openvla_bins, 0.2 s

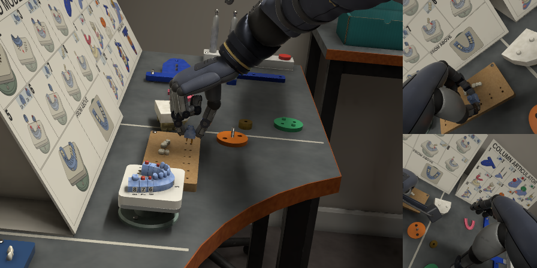R 108 -232 1173, -9 92 39, -98 -15 13, 96, tips 15 -12 123, 21 106 124, 4 106 125, -13 107 122, -28 104 102. L -19 -9 1103, -11 92 38, 99 11 1, 6, tips 15 -31 125, 16 -60 126, 6 -45 64, -10 -41 58, -22 -41 52. Camera 472, 9 -92 -39

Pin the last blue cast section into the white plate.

128 128 128 128 128 128 255 128 128 128 128 128 128 128 128 128 128 128 128 128 128 128 129 117 123 128 128 128 0 128 128 128 128 128 128 128 128 128 128 128 128 128 128 128
